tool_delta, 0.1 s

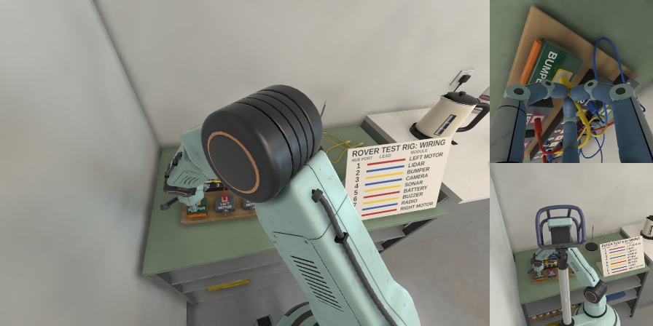R -191 619 401, -8 92 39, -12 -39 91, 5, tips 0 -14 137, 8 2 133, -8 3 133. Base. Camera 1554, 0 73 68, 100 0 0

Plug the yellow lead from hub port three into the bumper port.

R499496509503499500495t500501500i492498495m509498495 B500500500
